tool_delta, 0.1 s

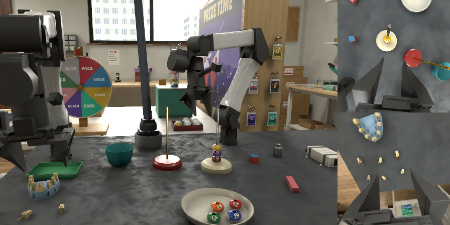R -245 206 514, 4 100 3, 98 -4 20, 75. L 105 165 822, 4 90 -42, -98 -6 -21, 46. Camera 321, 0 20 98, 100 0 0

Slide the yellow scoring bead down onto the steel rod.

done
